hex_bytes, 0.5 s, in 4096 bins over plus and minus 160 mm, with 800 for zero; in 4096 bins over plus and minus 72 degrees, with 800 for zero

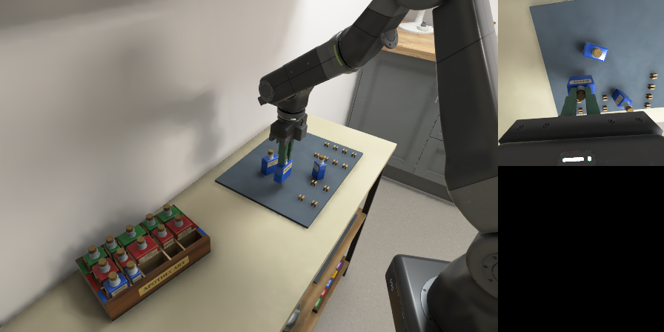R 118 524 729, -1 100 0, 59 0 81, 15. Base. Camera 638, 2 61 79, 100 -4 0

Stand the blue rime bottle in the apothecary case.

8B32D561E7FA7FC835FF7800800800
